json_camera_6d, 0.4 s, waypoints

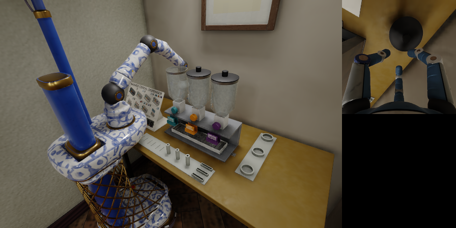R 101 -127 1321, 8 85 52, 67 -43 60, 45, tips 0 -30 147, 26 15 146, -26 15 147. Base. Camera 716, -8 -85 -52
{"arm": {"position": [0.101, -0.127, 1.321], "rotation": [-0.736, -0.302, 0.606, 0.672, -0.434, 0.600], "gripper": 0.045, "thumb": [0.000, -0.030, 0.147], "index": [0.026, 0.015, 0.146], "middle": [-0.026, 0.015, 0.147]}, "base": [0.000, 0.000, 0.000]}

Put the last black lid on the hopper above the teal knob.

{"arm": {"position": [0.091, -0.087, 1.379], "rotation": [-0.736, -0.301, 0.606, 0.672, -0.433, 0.601], "gripper": 0.044, "thumb": [0.000, -0.030, 0.147], "index": [0.026, 0.015, 0.146], "middle": [-0.025, 0.015, 0.147]}, "base": [0.000, 0.000, 0.000]}
